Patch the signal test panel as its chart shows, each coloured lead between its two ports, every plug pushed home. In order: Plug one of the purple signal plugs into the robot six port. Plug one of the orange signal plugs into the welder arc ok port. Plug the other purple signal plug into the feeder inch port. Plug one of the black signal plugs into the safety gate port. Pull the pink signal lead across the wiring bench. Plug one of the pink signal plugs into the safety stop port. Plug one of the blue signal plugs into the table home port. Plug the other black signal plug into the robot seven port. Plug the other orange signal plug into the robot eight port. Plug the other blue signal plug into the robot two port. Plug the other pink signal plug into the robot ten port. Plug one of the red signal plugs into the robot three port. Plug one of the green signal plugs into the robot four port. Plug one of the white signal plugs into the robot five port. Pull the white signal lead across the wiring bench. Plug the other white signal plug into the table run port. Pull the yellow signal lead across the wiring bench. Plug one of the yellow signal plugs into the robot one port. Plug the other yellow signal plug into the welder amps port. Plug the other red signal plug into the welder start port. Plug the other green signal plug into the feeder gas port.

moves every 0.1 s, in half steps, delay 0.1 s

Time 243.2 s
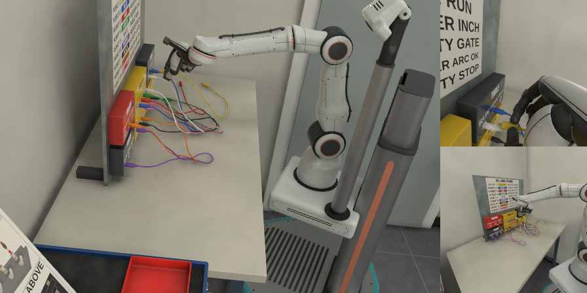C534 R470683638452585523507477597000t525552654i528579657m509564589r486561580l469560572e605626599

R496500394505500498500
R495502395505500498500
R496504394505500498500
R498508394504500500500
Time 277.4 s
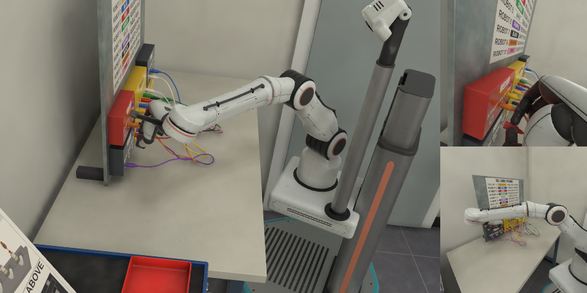C534 R460692542456586525500472596000t527551655i526579657m510564589r486561579l469559572e572650560

R481496502t501510496i502490495
R483498503t501509496i502492495
R488498503t501506498i501494497
R490496502
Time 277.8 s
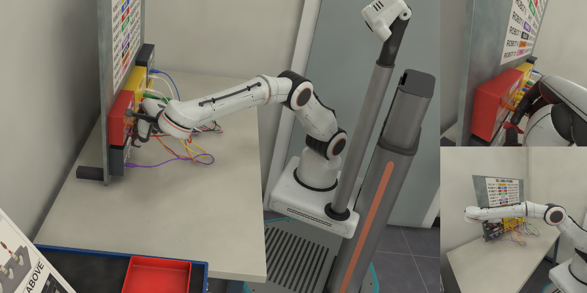C534 R456692542457587523495472596000t527551655i526579657m510564589r486561579l469559572e571650560

hold
Rt501507497i501492496
Rt502509496i502491495
R500498500500498500500t502510495i502489494
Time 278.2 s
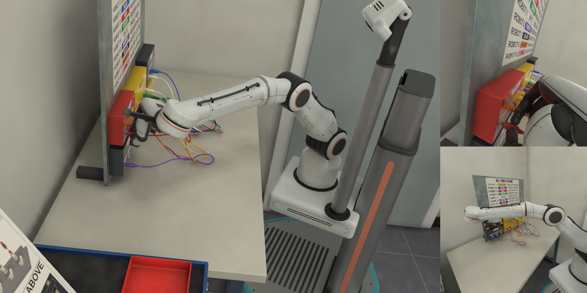C534 R455691542457587523495472596000t526551655i526579657m510564589r486561579l469559572e570651560

Rt502512494i502488493
Rt502513493i503487492
Rt502514493i503486492
Rt502516492i503484490m500500501
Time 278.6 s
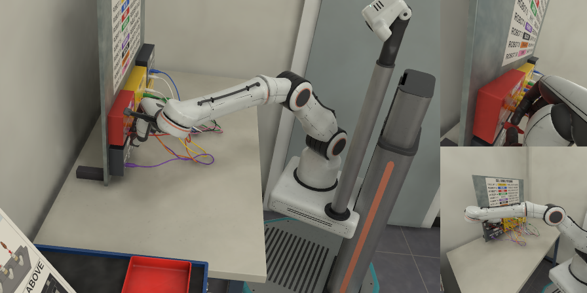C534 R455691542457587523495472596000t526552655i526579657m510564589r486561579l469559572e570651560

Rt503521489i504479487
R498500499t504522488i505479486
Rt504523488i505477486
R496500498
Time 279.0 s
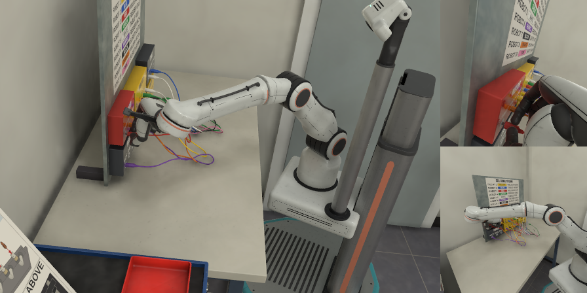C534 R455691542457587523495473596000t526552655i526579657m510564589r486561579l469559572e570651560

R493500496
R491500496i505477485
R491500496
R488500497
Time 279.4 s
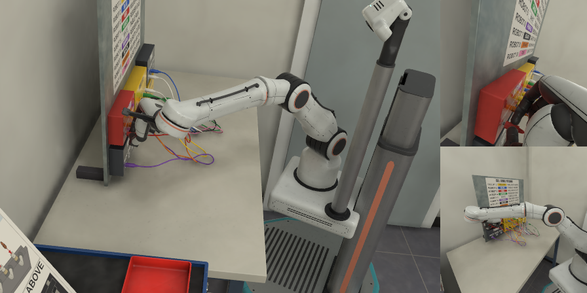C534 R454691542457587523495473596000t525553655i526580657m510564589r486561579l469559572e569652560

R486502497t502522487m500500499
R486502497
R487500496
R484502497
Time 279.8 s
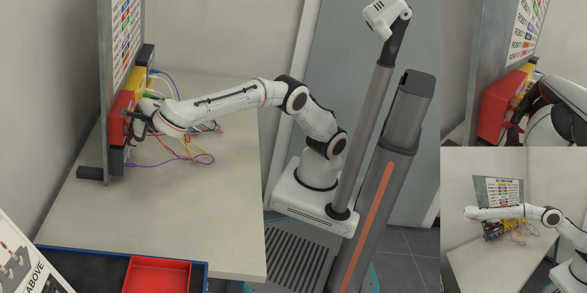C534 R452691542457587523496473596000t524553654i526580658m510564589r486561579l469559572e568654559

hold
hold
hold
R494502499t503511494i503487493
R498502499t501500500i500499500
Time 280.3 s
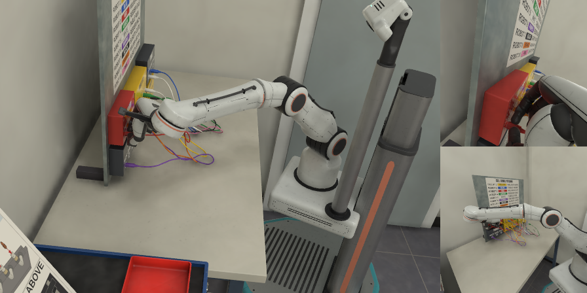C534 R452691542457587523496473596000t522554654i526581658m510564589r486561579l469559572e567655559

R501502498t500499500i500501500
R503502499t500498500i500501500
Rt500497500i500502500
R506498501t500497500i500502500
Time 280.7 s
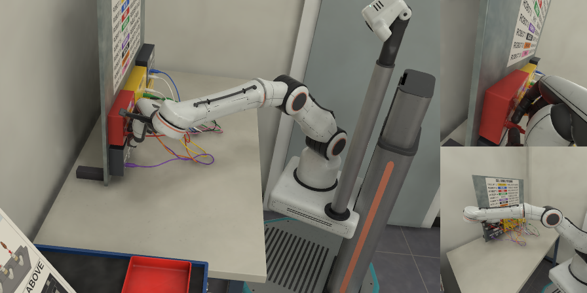C534 R452691541457587523495472596000t522552654i526583658m510564589r486561579l469559572e568654559

R521490497t501494500i499506499m500499506r500498505l501498504
R536478500i499506499m500499508l500498504
R546470520499502502500i499503499m499500510r500496506l501497508
R546470547497504501500t501499501i500499500m499500509r500498507l500499505
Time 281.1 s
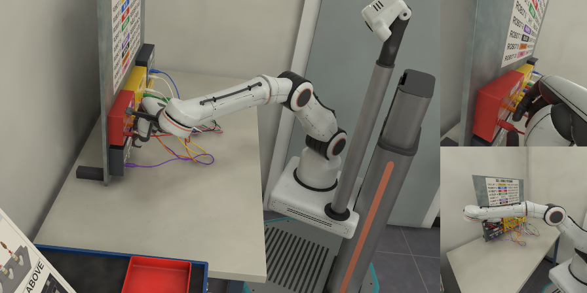C534 R457689541456587523495472596008t523546654i525589657m510563595r486559584l469557576e571651560

R531480578496506500500m500499507r500499506l500500504
R516490599496506500500m500499505r500501505l501500502
R509496609496508500500r500500503l501500502
R509494609495508502500r500500503l501500502
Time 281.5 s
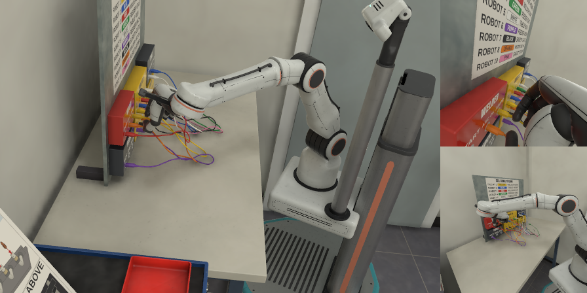C534 R463686559456587522499475597008t524546655i525588657m509561604r486557592l469556582e580639571

R509496605495508502500l500500502
R512494608495508502500l500499502
R513494606497508501500
R513494606497506501500
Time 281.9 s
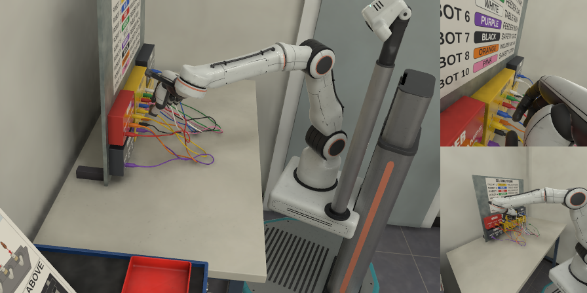C534 R465685582456587520504480598008t524546655i525588657m509561605r486557594l469555585e588632582

R513496605496506503500
R514494607496508503500
R513494609496508503500
R513494606496508503500
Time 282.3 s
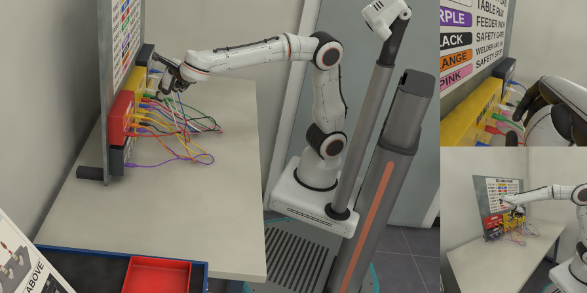C534 R467685605455587519509483598008t524546655i525588657m509561605r486557594l469555585e595629591

R513496606496508503500
R513496609496508503500
R512496608496508503500
R512500608497508501500
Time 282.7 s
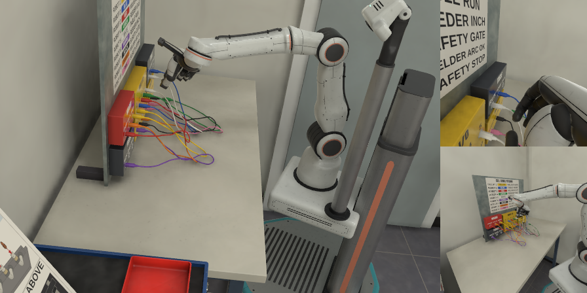C534 R470684628454587518514488598008t524546655i525588657m509561605r486557594l469555585e601627596

R513506606496508503500
R513516605496508503500
R513530600496508503500
R512544595496510503500
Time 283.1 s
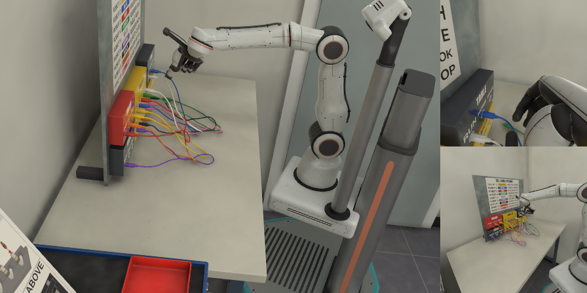C534 R473687651454587516519492598008t524546655i525588657m509561605r486557594l469555585e603626600

R509562582496510503500
R509578569496510505500
R506586556496508505500
R504592546496508503500
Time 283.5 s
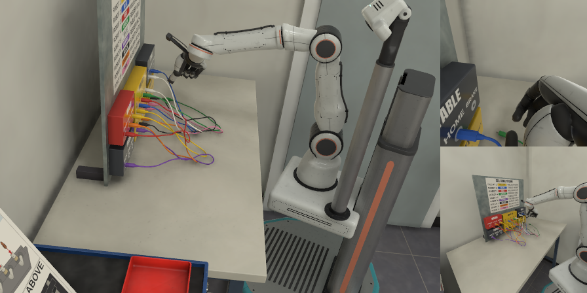C534 R474702668453587515525497597008t524546655i525588657m509561605r486557594l469555585e599627603

R499592539497506501500
R492580530499504502500
R489560517
R487542509
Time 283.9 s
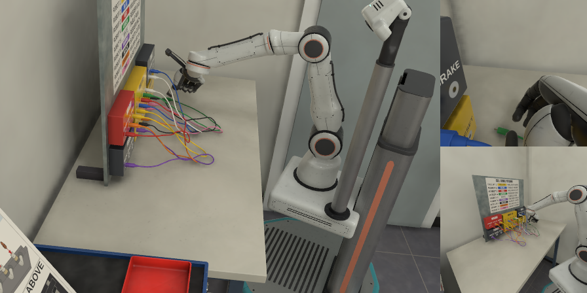C534 R473721676452587515529500596008t524546655i525588657m509561605r486557594l469555585e592630607

R491522505
hold
hold
hold
